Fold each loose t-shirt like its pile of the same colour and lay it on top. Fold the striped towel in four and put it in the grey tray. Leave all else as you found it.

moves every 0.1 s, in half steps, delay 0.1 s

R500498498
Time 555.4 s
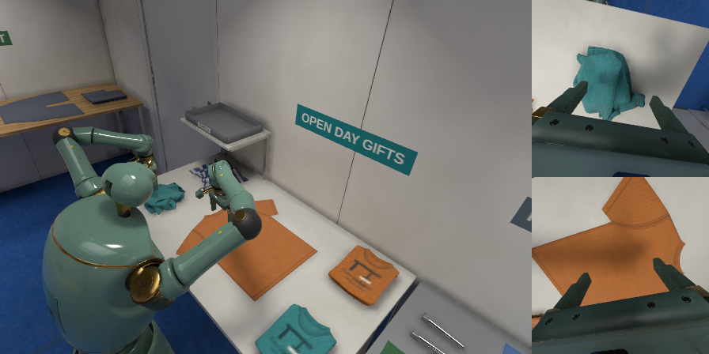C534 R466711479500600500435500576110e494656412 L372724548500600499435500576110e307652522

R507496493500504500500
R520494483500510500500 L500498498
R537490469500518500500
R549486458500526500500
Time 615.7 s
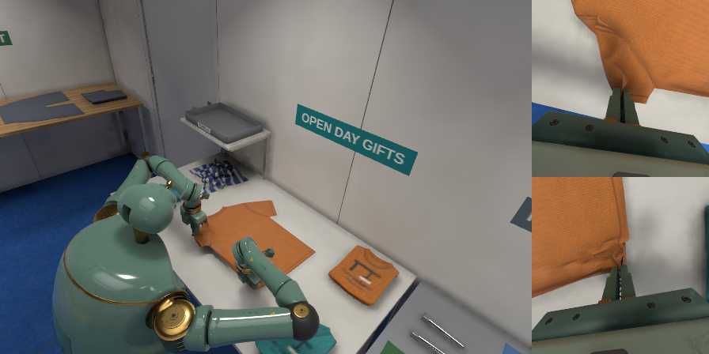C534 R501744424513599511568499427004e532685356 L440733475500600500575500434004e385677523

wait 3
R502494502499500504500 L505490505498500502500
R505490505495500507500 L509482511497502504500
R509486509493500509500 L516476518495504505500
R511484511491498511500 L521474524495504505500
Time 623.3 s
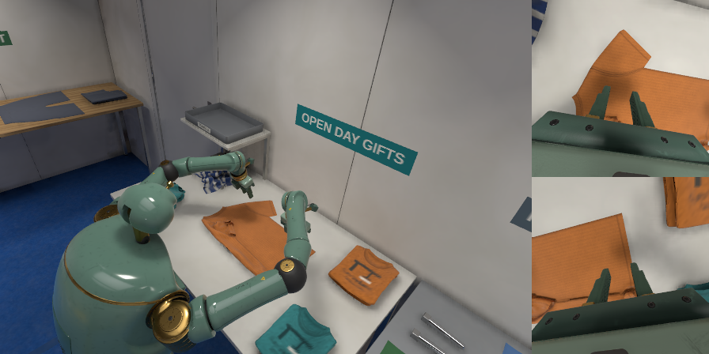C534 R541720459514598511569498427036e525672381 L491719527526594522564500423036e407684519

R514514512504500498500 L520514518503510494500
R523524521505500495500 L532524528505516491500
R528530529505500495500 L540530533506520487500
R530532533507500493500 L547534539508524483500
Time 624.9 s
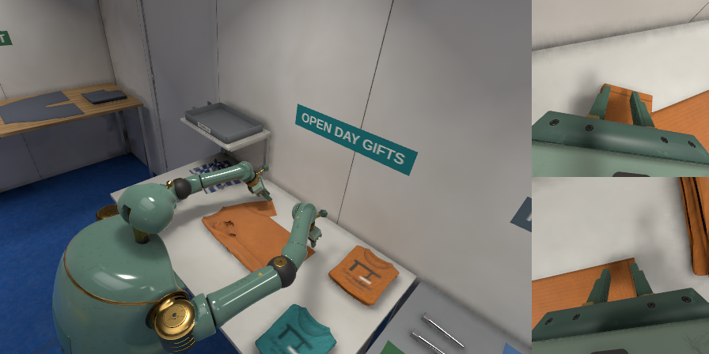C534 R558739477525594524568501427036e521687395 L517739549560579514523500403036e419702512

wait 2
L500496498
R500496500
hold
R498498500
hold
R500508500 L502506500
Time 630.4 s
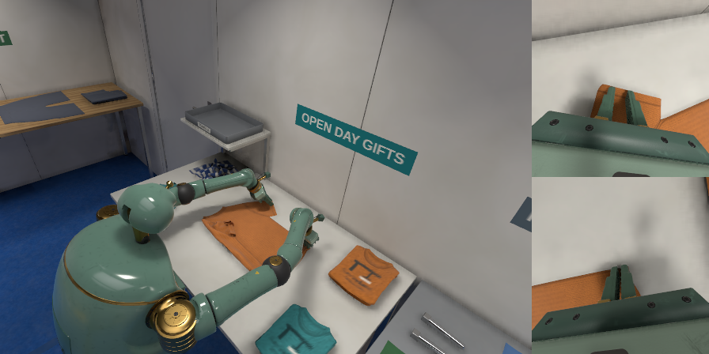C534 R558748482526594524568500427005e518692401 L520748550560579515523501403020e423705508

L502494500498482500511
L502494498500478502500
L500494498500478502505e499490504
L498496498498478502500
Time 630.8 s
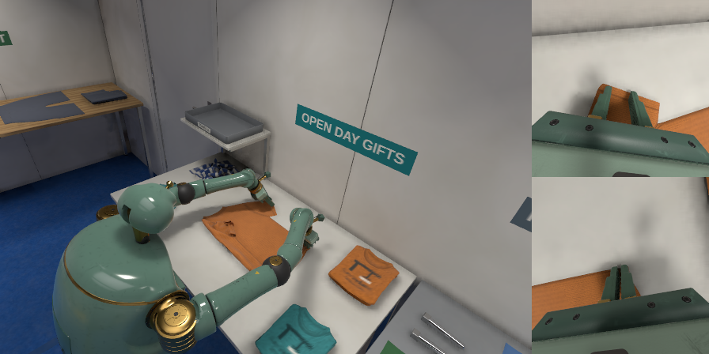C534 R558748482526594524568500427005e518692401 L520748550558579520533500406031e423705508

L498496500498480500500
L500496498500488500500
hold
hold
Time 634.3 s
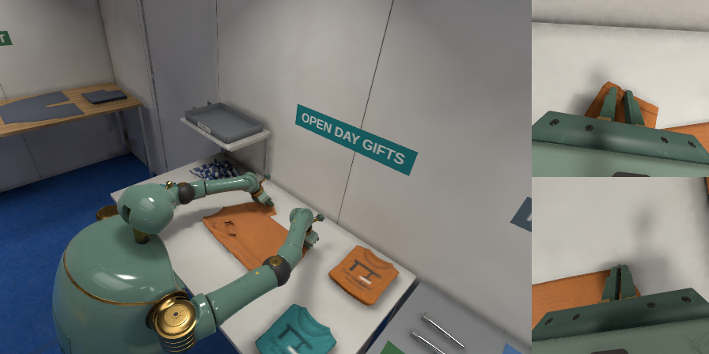C534 R558748481526594524568500427005e518693401 L520750549554579528546500411015e423705508

L500504500500500500500
hold
L498504500500500500497
hold
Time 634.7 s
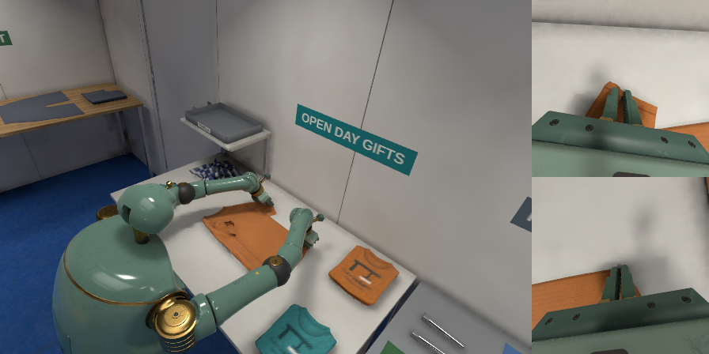C534 R558748482526594524568500427005e518693401 L520750549554580527546500411010e423705508

L500506500
hold
L500504500500500500495
hold
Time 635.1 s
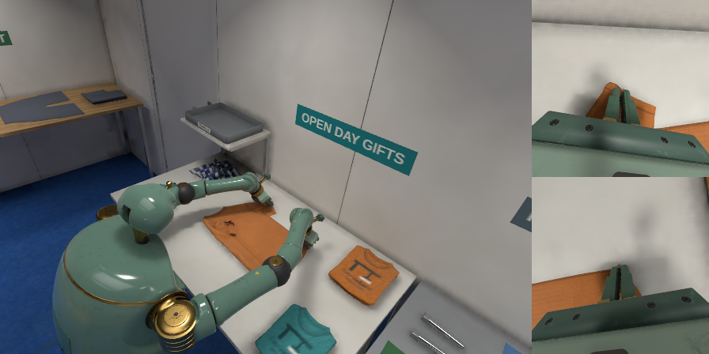C534 R558748481526594524568500427005e518693401 L520750549554579527546500411003e423705508

L498506500
hold
L500506500498500502500
hold
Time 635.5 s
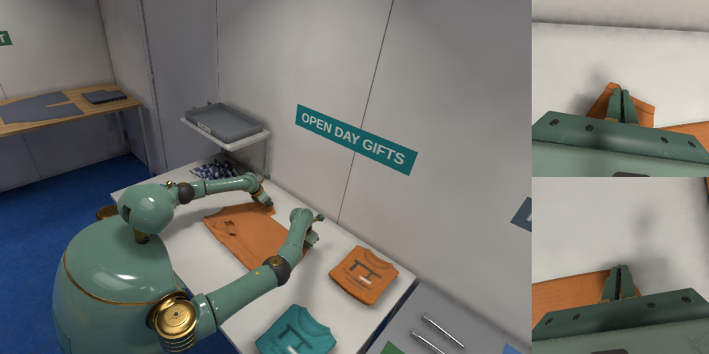C534 R558748481526594524568500427005e518693401 L520750549555579527545500411003e423705509

L498504500
hold
hold
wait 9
R496500499 L496496497500498500500
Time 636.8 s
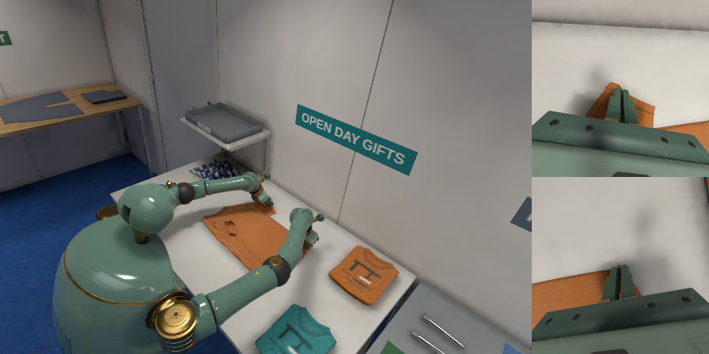C534 R558748481526594524568500427005e518692401 L520750549554580527545499411003e423705508

R494496497 L491488493
R493490493502500498500 L484476488502498500500
R491484489503500496500 L480464484502496498500
R488480487505500495500 L475460481502494498500
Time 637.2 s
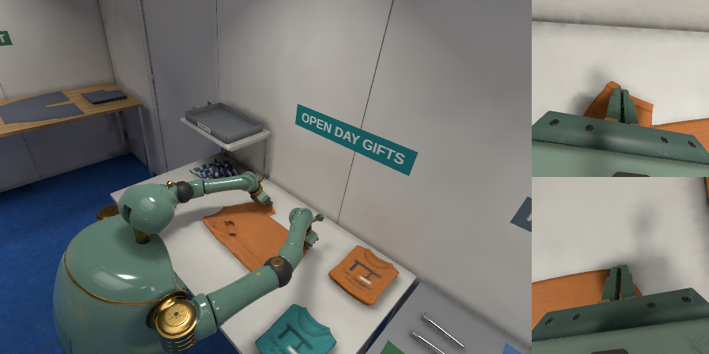C534 R557747481526593524569500427005e519692399 L519748548554579528546500411003e420704511

R488480487505500495500 L475462479502496498500
R488484487505500495500 L473462479502496498500
R488484487505500493500 L473462479502494498500
R488484487505500493500 L471462477502494498500
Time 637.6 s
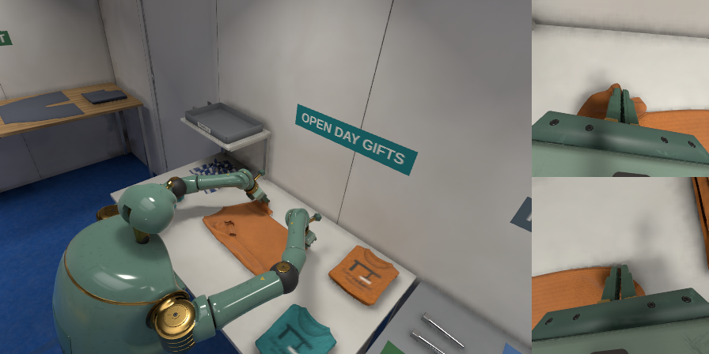C534 R555744478530591528568500427005e523689392 L513740544554578531550500413003e412702516

R488484487505500493500 L471462475501496496500
R488484487507500493500 L469462474503494496500
R488484485507500493500 L469462474503494496500
R488486485507500493500 L469466474503494496500
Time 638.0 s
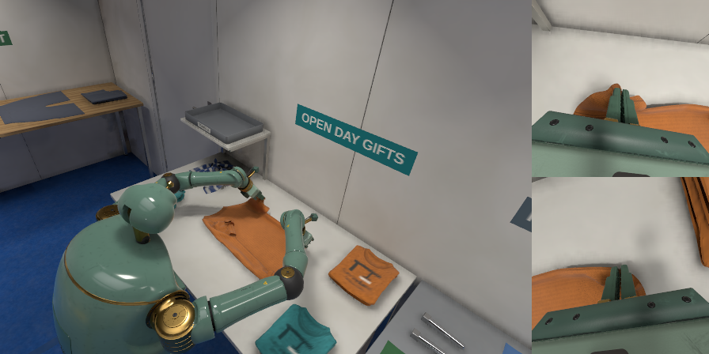C534 R553741476534588532568500427005e526688386 L507732539555576535553500415003e405700519

R488488487507500493500 L469470474501494496500
R488490487507500493500 L468478472501494496500
R486494486507500491500 L468486472503494496500
R486498486507500491500 L466498472503494496500
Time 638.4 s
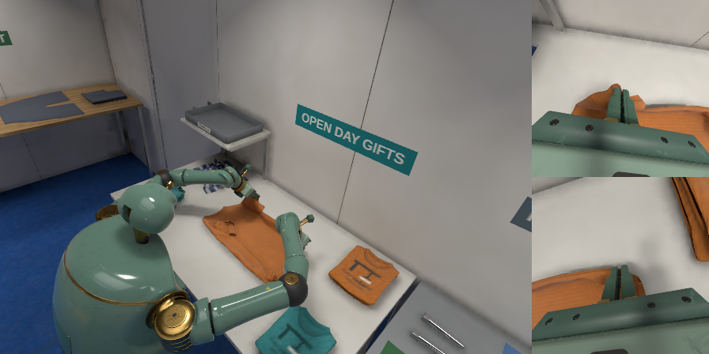C534 R550738473539584537568500427005e528687380 L501726533556573539557500418003e399698522

R488502487507500491500 L466508472503492496500
R488504487507500493500 L468516472503492496500
R486506486507500493500 L468522472503492496500e478504505
R486508486507500491500 L468526470503494496500e480506502
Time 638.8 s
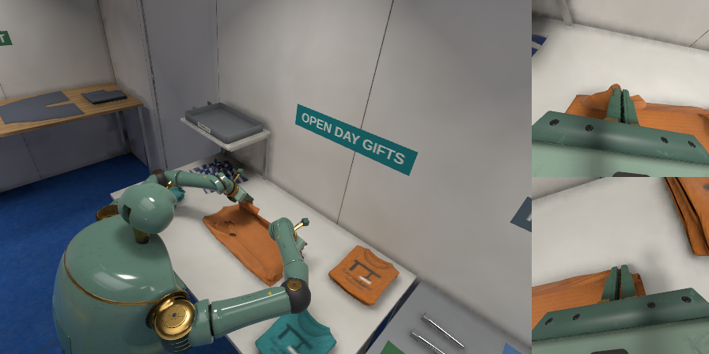C534 R548738470544580541568500427005e530687375 L494727527557570544561500421003e394699523

R486510486509500491500 L468526472503494496500
R486508488509500491500 L469528474504494498500
R488508487507500491500 L471528473504494498500
R488510487507500491500 L471528475504494498500
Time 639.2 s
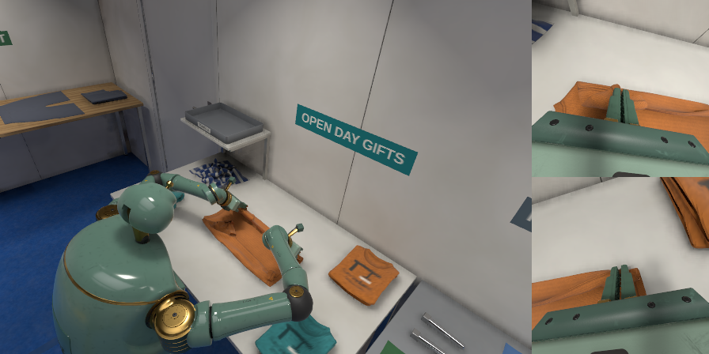C534 R545740467549574546568500427005e531689371 L487733521557567548564500423003e390701523

R486510488509500491500 L473528475505496495500
R487510490507500493500e503504490 L475528477505496495500
R489510491507500493500e501496494 L475528481
R491506493505500493500e500480498 L480522484502498498500
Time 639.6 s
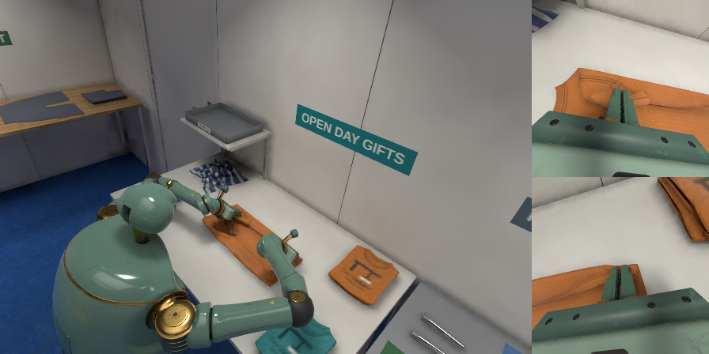C534 R542743465553568550568500427005e532691368 L481739516557563552567501426003e387706523

R491504495503498496500e497466506 L486516488502498498500
R494502497502500498500e497472506 L493508493502498500500
Re499490504
R500500498500500500500
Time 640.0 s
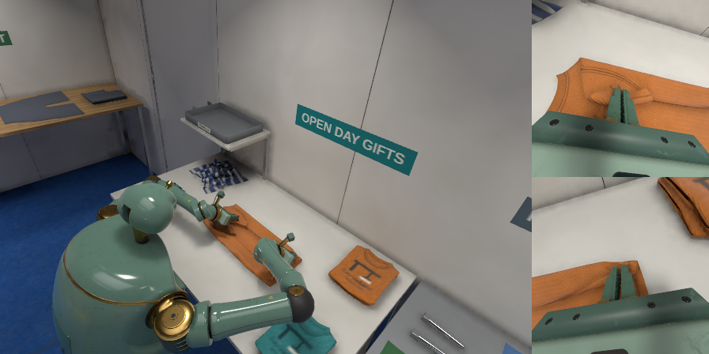C534 R541744464556565552569500427005e531686369 L478743513557562554568501427003e386708523

hold
hold
R497500494498500502500 L493502495498500502500
R495500491 L489506489495500505500
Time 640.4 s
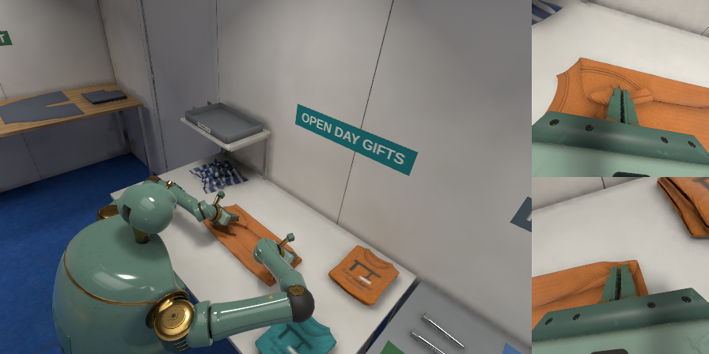C534 R541744463555565552569500427005e531686369 L478743513557562554568501427003e386708523

R493500489497500504500 L486506488495500507500
R493500489497500504500 L486504488495500507500
R493500489497500504500 L486504488493500507500
R493502489497500504500 L488504487493500507500
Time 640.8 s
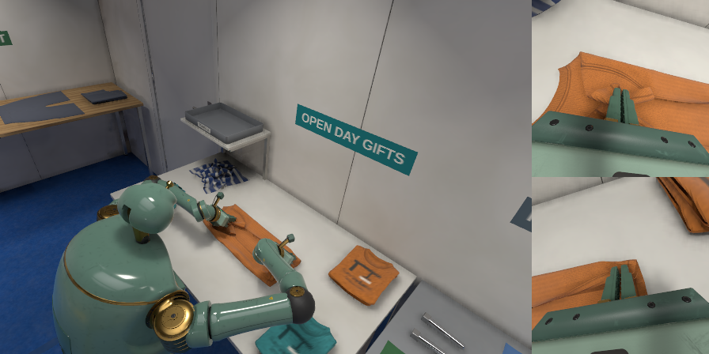C534 R539745461554567551569500427005e531685368 L475744511555566552568502426003e385708523

R495500493 L493502493
hold
hold
hold
hold
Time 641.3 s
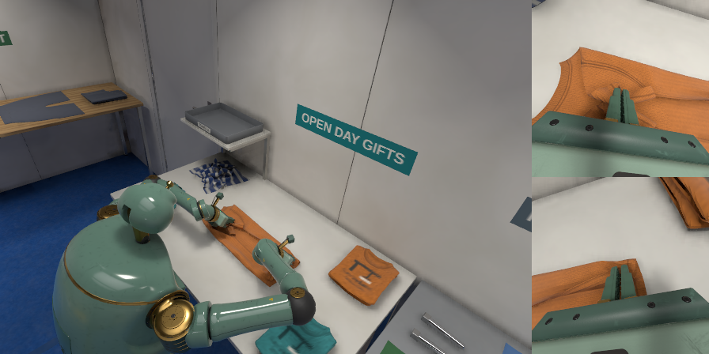C534 R539745460552569550569500427005e531685367 L474745510553569549568501426003e385707523

R498500500 L498500498
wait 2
L500500500
hold
R500500498
R500500498500500500508 L498500498500500500514
R503500496 L498500498500500500509
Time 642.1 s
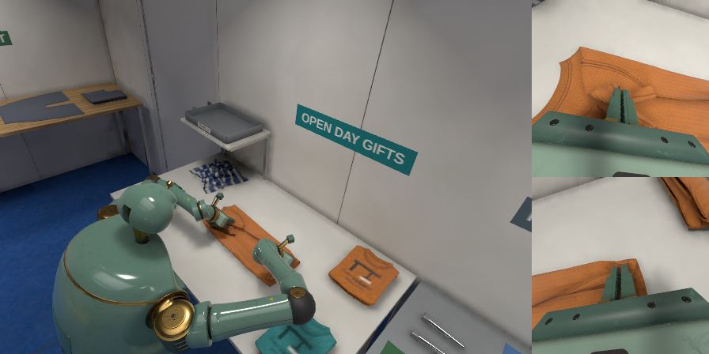C534 R538745460552569550569500427005e531685367 L474745510553569549568501426003e385707523

R505500493500500500508 L498498500500500500504
R505498493 L500498500
R505498493500500500508 L500498500500500500509
R505498493
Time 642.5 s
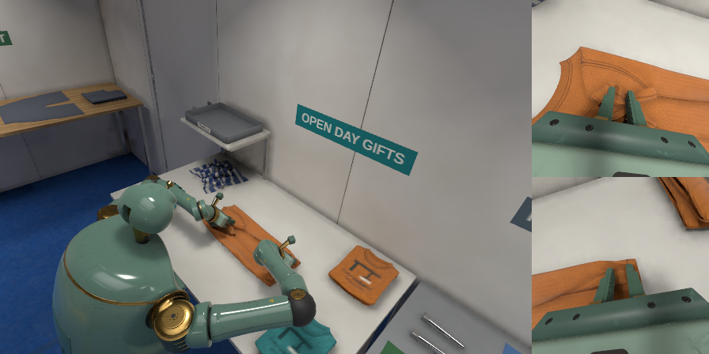C534 R539745459552569550569500427022e532685366 L474745510553569549568501426020e385707523

R503500494500500500509 L500498498500500500509
R503498494
R503498494
hold
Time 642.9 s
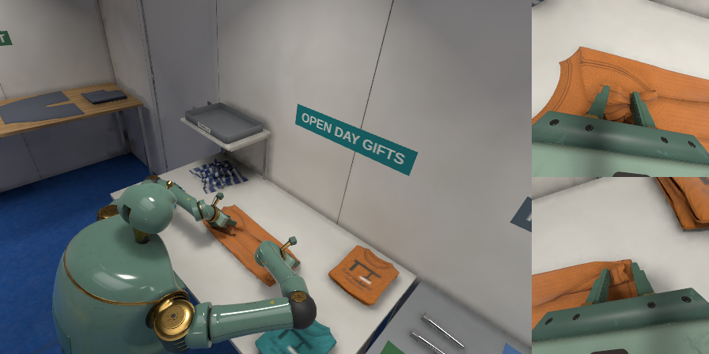C534 R540745458552569550569500427039e532685364 L474745509552569549568501426038e385707523

R500498498
hold
hold
R498480496 L496482497
R493462495 L491462493
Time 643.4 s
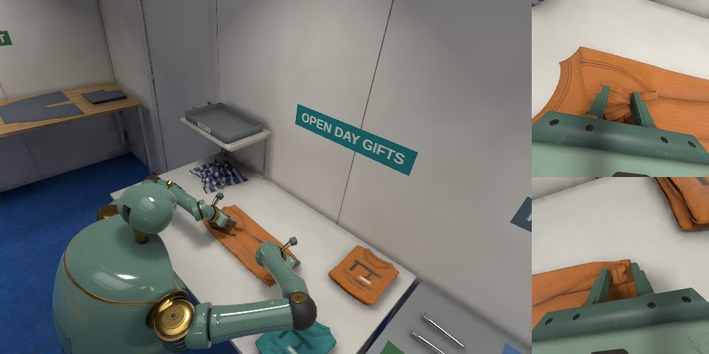C534 R541745457552569550569500427039e532685363 L474745509552570549567501426038e385707523

R491446493 L489446491
R489438491498500500500 L489440491500500502500
R491442489491500509500 L493440493493500509500
R493450489482500516500 L499446490484502518500
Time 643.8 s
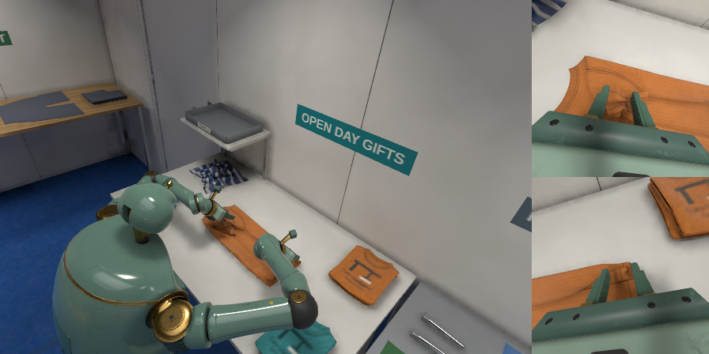C534 R539733456552570549569500427039e531680361 L472734508552570549567502426038e386702524

R494456485477500523500 L506452483479502523500
R494458483475500525500e489456505 L509456477477502525500
R495462478475500525500 L512458470475504525500
R499468478475500525500 L516462464475504525500
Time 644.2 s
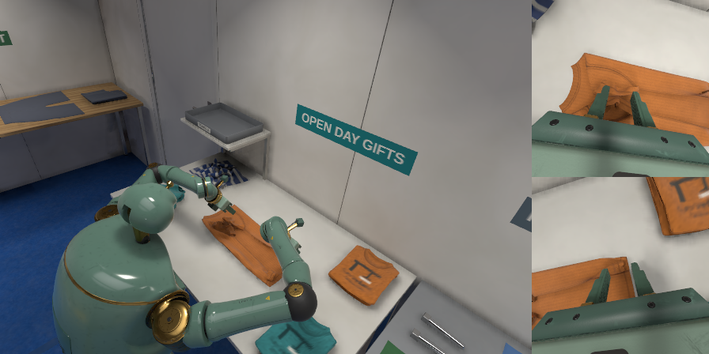C534 R538724452539585536569499427039e530671361 L473723504539585536566501425038e391691524

R501476478477500525500 L519470461477502525500
R503484477478502521500 L521478461479502523500
R504490481482500516500 L518486468484502518500
R503494488487500512500 L511492476488502514500
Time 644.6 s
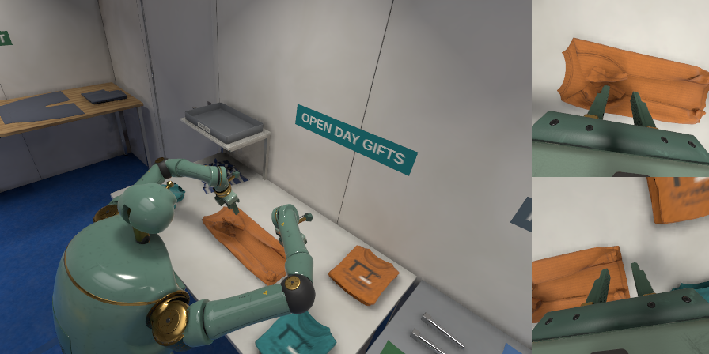C534 R539720448524595521569498427039e528666363 L478718496524595521565500424038e402681520

R501498492493500507500 L506496485
hold
hold
hold
hold
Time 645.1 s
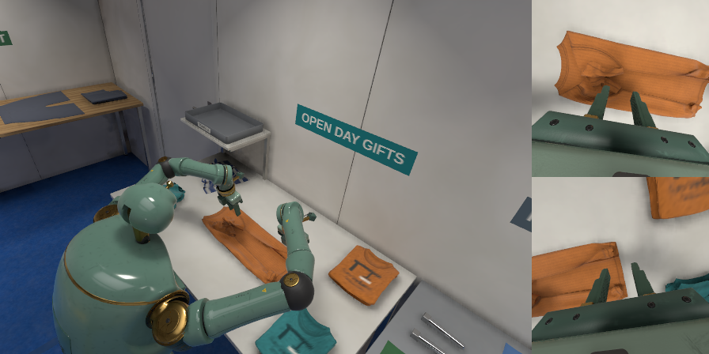C534 R539719447520597516569498427039e527665365 L479717494520597517564500424038e406679518

hold
hold
L498500500
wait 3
B500495500
B500483500
B500469500
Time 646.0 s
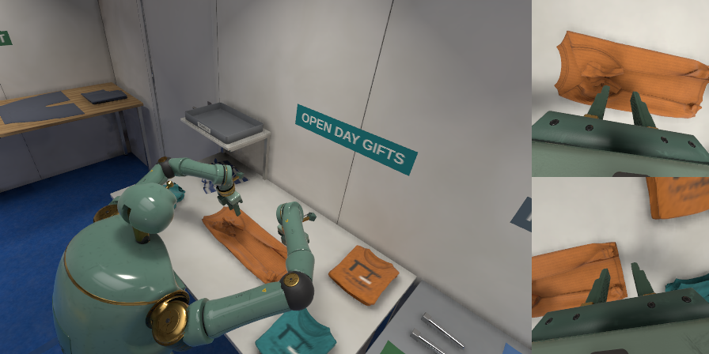C534 R539719446520597516569498427039e528665364 L479717494520597517564500424038e406679518

B500459500
B500458500
B500465500
B500479500
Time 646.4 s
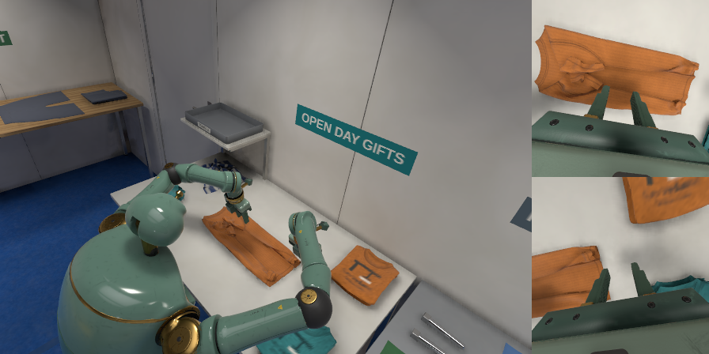C534 R550719434520597516569498427039e538665352 L490717482520597517564500423038e416679506

hold
hold
hold
hold
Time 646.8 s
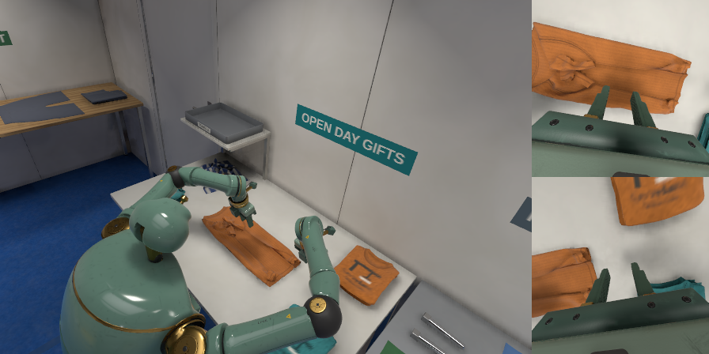C534 R553719431520597516569498427039e541666348 L493717478520597517565500424038e420679502

hold
R498498500
hold
hold
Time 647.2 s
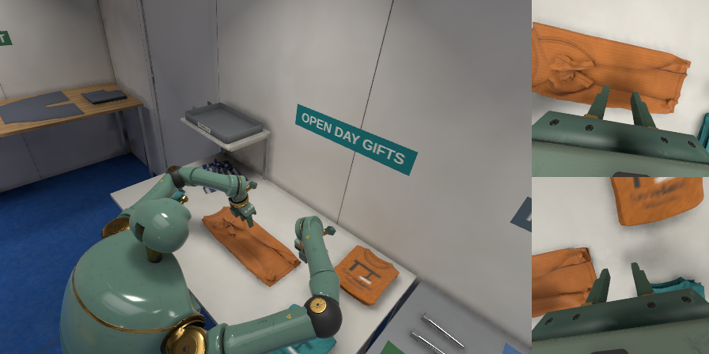C534 R553719430520597516569498427039e541665348 L493717478520597517564500424038e420679502

R496500497 L502498498
R481502490504500498500 L512500497
R464504482506500497500 L527504493502498500500
R446508472509500495500 L545508488502496502500
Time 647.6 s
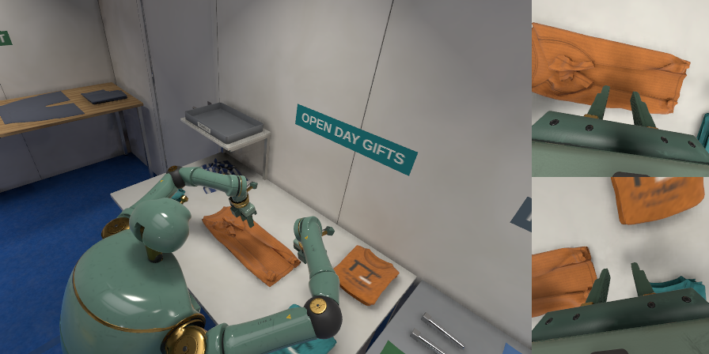C534 R551720430521596517569498427039e541666347 L494717478520597517564500423038e421679501

R432512468513502492504 L557510485504496501504
R424516469513502492500 L564514482504496501500
R427516477513500494500 L568518480504496501500
R436520490515500494500 L570522475504496501500
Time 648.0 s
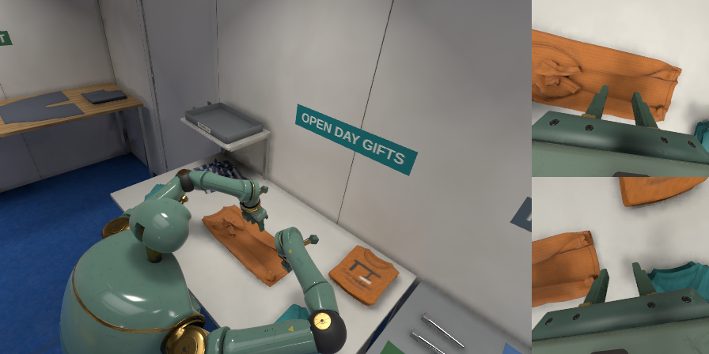C534 R538722423526593525568501427043e542667339 L505720475518596520567503425042e432680496

R448520500513500494500 L569522473504496500500
R455522512508500497500 L567524472
R460524519502500500503 L567526470502500498503
R463526525500500500500 L569528467
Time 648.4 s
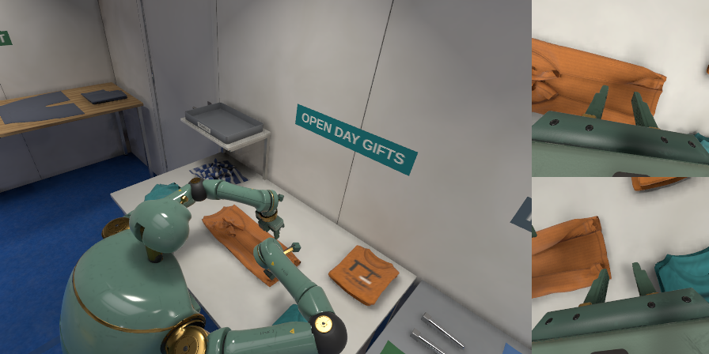C534 R526727423529590533568505427043e543669341 L520725470516596522568505427042e446682485

R463524529500500500495 L568532465500500500495
R465524528 L562534466
R467522528 L556532467
R473520524e491502541 L545526472
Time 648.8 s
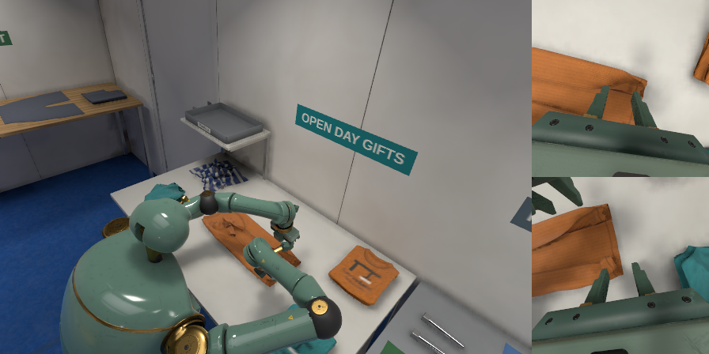C534 R519733429529590533568505427041e542670352 L534732463515596523568506427040e457687471

R480514519 L532518478
R489506511 L517510488
hold
hold
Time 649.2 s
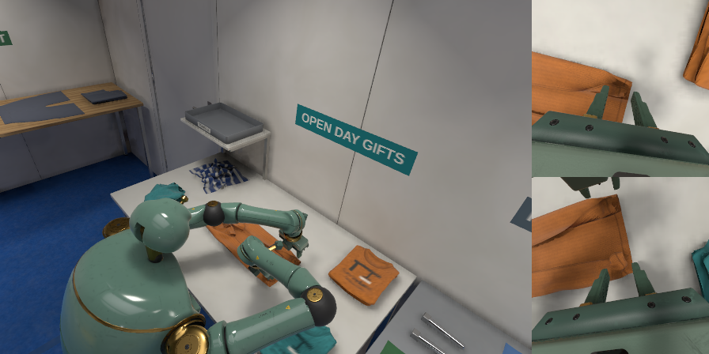C534 R514736433529590533568505427041e541671358 L542736458516596523568506427040e462690460

L500498500
hold
hold
R504510500502500502497 L504510500502500502497
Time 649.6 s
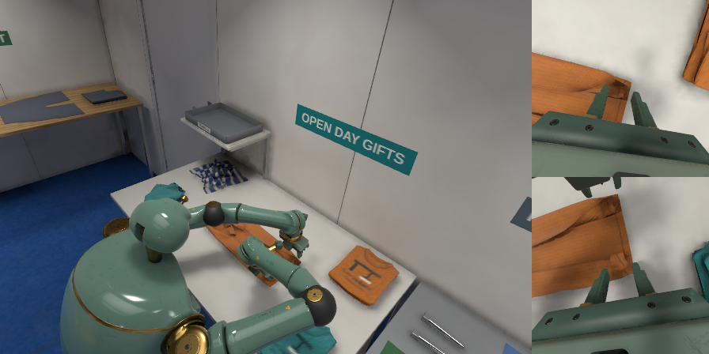C534 R514736433529590533568505427041e541671358 L542736458517596523568506427040e462690460

R510520499504500501494 L508524499504500503504
R514526498504500503500 L510530497504500503500
R512526499506500503497 L510530497504500503497
R510526499506500503500 L510530497504500503500
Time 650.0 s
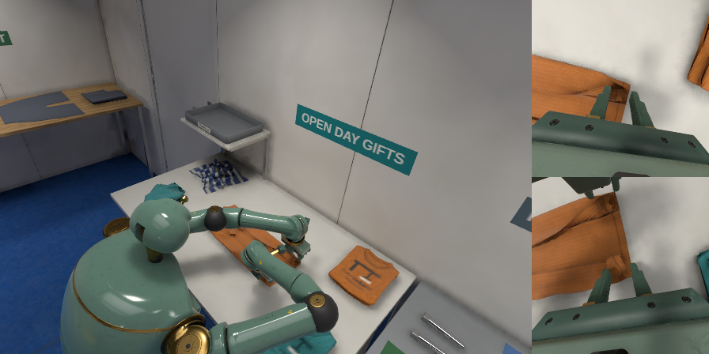C534 R517741433527589535568508427031e542674356 L544741458514596525568509427031e464691456

R510524499504500503500 L510528497504500503500
R506514499 L506516497
R502504500 L500504500502500500500
hold
